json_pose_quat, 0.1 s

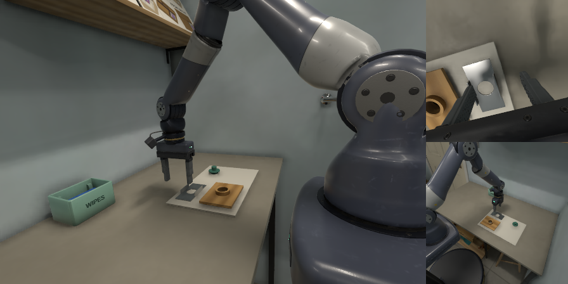R 541 -108 64, 0 0 -100, 100 9 0, 74. Base. Camera 145 383 321, 46 -86 -23, -89 -46 -5
{"arm": {"position": [0.541, -0.108, 0.064], "rotation": [0.002, -0.675, -0.738, 0.000], "gripper": 0.074}, "base": [0.000, 0.000, 0.000]}

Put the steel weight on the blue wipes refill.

{"arm": {"position": [0.519, -0.128, 0.052], "rotation": [0.001, -0.675, -0.737, 0.001]}}
